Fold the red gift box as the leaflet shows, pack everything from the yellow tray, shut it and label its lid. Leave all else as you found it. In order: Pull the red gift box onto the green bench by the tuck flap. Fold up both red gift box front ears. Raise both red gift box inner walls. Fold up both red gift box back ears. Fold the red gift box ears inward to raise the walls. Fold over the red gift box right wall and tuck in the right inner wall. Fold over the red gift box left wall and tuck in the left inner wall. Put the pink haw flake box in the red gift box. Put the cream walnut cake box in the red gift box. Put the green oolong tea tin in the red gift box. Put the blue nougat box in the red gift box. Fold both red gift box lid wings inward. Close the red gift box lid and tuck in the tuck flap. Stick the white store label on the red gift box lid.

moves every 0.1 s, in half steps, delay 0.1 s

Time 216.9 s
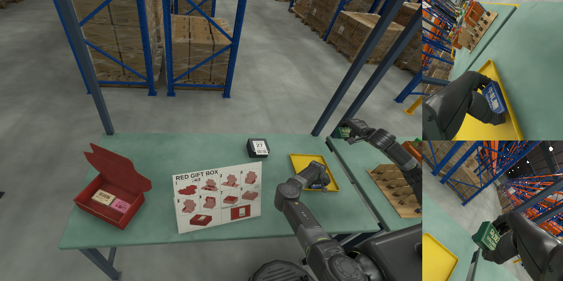C545 R683661446517588545483458589051t516512624i521578626m503578625r488578622l473575609e746666385 L673743419497598520401500490082t515500625i521401626m504407626r487407621l472406607e592682360

L477412488505494493500
L456394482505492493500
L441404474503492494500
L431410471505494493500
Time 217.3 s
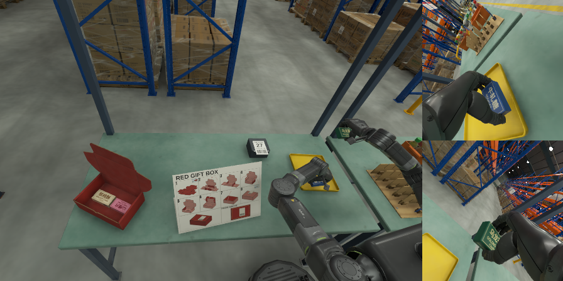C545 R683661446517588545483458589051t516512624i521578626m503578625r488578622l473575609e746666385 L669729417500597523401503487082t515500625i521401626m504407626r487407621l472406607e582674360

Rt499519497 L429412469505494493500
L429412469503492494500e417458472
L431412471503492494500e422456467
L431414471503494494500e428460463
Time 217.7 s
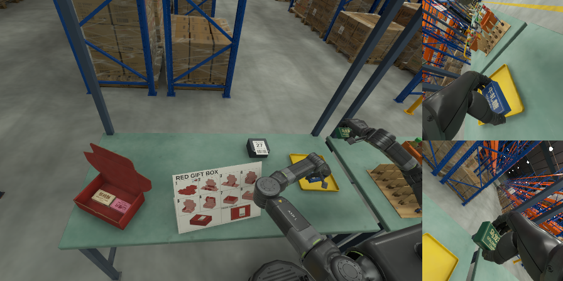C545 R683661446517588545483458589051t515512624i521578626m503578625r488578622l473575609e746667385 L655711411503596527402508482082t515500625i521401626m504407626r487407621l472406607e563666355

L429412471503494494500t499485500r501502501e432464459
L429414469503492494500e435466456
L429414471505492493500e437466452
L429414471503492494500r500504500
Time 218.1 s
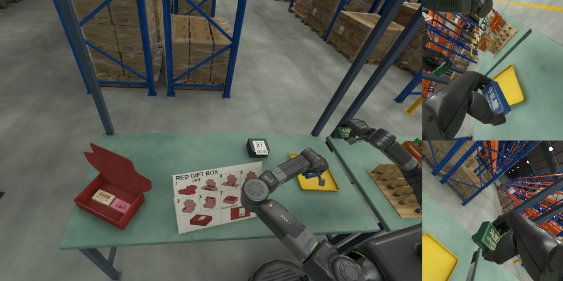C545 R683661446517588545483458589051t515512624i521578626m503578625r488578622l473575609e746667384 L641694406506595530404514477081t515500625i521401626m504407626r488407622l472406607e549658347

L431414471503494494500
L433418470505494493500
L435428472506492495500
L458454480
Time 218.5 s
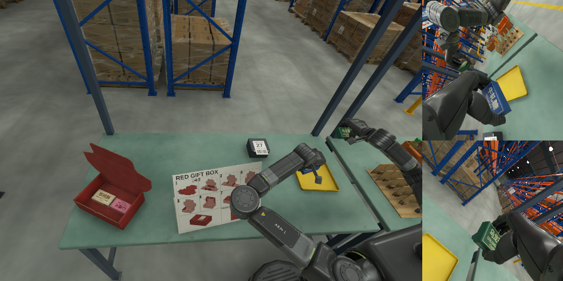C545 R683661446517588545483458589051t515512624i521578626m503578625r488578622l473575609e746667385 L627677400509594534406519473081t515501624i521401626m504407626r488408622l472406607e537653336

L485482491500498498500
L500496498
hold
hold
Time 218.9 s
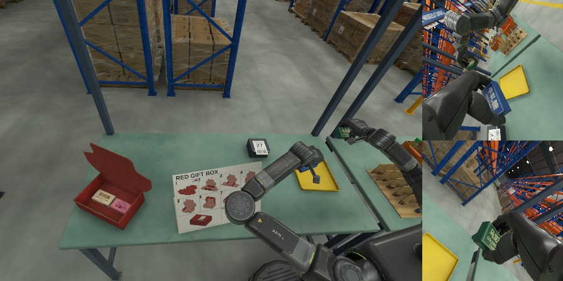C545 R682661446517588545483458589051t515512624i521578626m503578625r488578622l473575609e746667385 L622671398510593535407521471081t515501624i521401626m504407626r488408622l472406607e534651331

hold
hold
Lt498484501i500504501r500502500
hold
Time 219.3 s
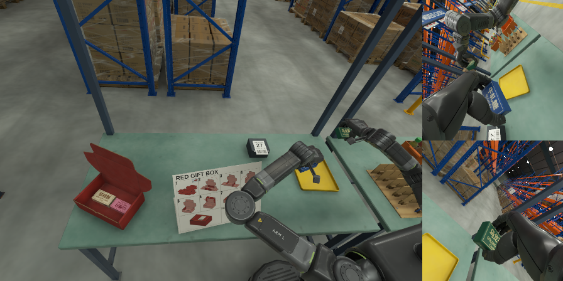C545 R683661446517588545483458589051t515512624i521578626m503578625r488578622l473575609e746667385 L622671398510593535407521471081t515501624i521401626m504407626r488408622l472406607e534651331

L502498498
hold
L500498496
hold
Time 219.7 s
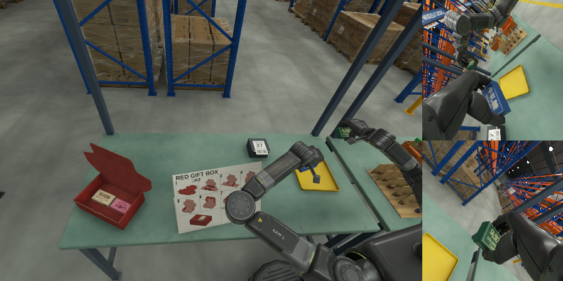C545 R683661446517588545483458589051t515512624i521578626m503578625r488578622l473575609e746667385 L622671398510593535407521471081t514501624i521401626m504407626r487407622l472406607e534651331

hold
L500498498 B500503499
B499507498
B498511497
Lt500484501r500503500 B497515496
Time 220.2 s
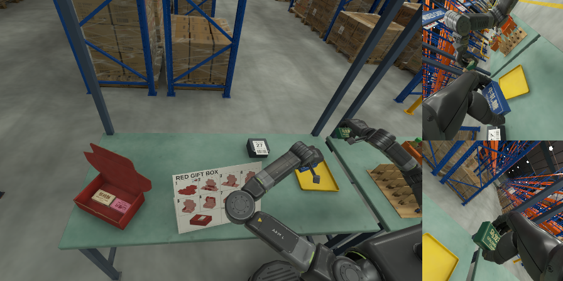C545 R682661445517588545483458589051t515512624i521578626m503578625r488578622l473575609e745667384 L621671398510593535407521471081t514501624i521401626m504407626r487407622l472406607e533652331

B497518495
B497522494
B496525493
B495529492
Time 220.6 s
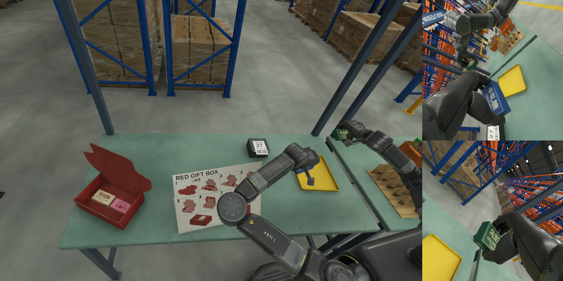C545 R677661441518588545484458589051t515512624i521578626m503578625r488578622l473575609e739667379 L615671394510593535406521472081t514501625i521401626m504407626r487408622l472406607e526652329

B495532492
B495535491
B494538490
Rm501495499r500496499 B494542489
